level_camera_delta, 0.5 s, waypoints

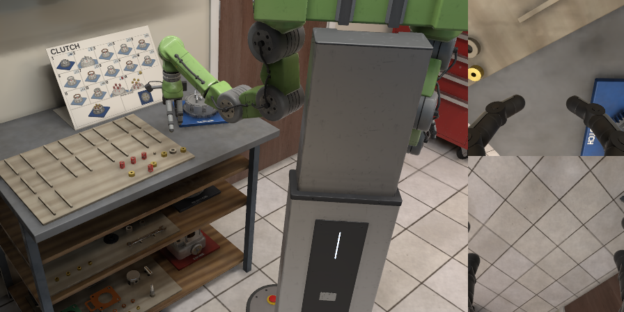R 634 891 1521, 0 100 0, -100 0 6, 126, tips 18 -74 147, 18 74 147, -18 74 147, -18 -74 147. L -183 888 1569, 0 100 0, -22 0 98, 126, tips 18 98 131, 18 -104 128, -18 -28 146, -18 28 147. Base. Camera 976, 2 55 83, 100 -3 0

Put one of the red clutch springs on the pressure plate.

R499499499500500500500 L408491366500502500500i500499498m500500500r500500499
